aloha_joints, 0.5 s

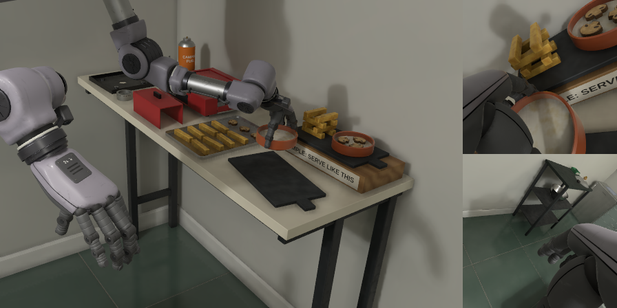R joints 3 27 114 23 -78 11, 491 -383 219, 0 0 -100, 100 0 0, 96, tips 15 -12 123, 26 105 124, 5 106 125, -16 106 122, -40 102 103. L joints 17 3 69 -34 -78 80, 517 398 77, 0 1 -100, -24 -97 -1, 96, tips 16 12 122, 27 -111 121, 5 -111 125, -16 -109 121, -39 -100 104. Torso joints 642. Base. Camera 884 -860 652, -34 83 -44, 92 40 5
[0.299, 0.056, 1.205, -0.589, -1.360, 1.397, 1.00, 0.016, 0.012, 0.122, 0.027, -0.111, 0.121, 0.005, -0.111, 0.125, -0.016, -0.109, 0.121, -0.039, -0.100, 0.104, 0.061, 0.476, 1.992, 0.399, -1.369, 0.191, 1.00, 0.015, -0.012, 0.123, 0.026, 0.105, 0.124, 0.005, 0.106, 0.125, -0.016, 0.106, 0.122, -0.040, 0.102, 0.103, 0.642, 0.000, 0.000, 0.000]

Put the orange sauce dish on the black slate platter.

[0.528, -0.152, 0.724, -0.821, -1.216, 1.614, 0.97, 0.011, -0.010, 0.124, 0.025, -0.089, 0.127, 0.005, -0.092, 0.127, -0.015, -0.096, 0.124, -0.039, -0.100, 0.105, 0.060, 0.477, 1.991, 0.401, -1.368, 0.192, 1.00, 0.015, -0.012, 0.123, 0.026, 0.105, 0.124, 0.005, 0.106, 0.125, -0.016, 0.106, 0.122, -0.040, 0.102, 0.103, 0.642, 0.000, 0.000, 0.000]
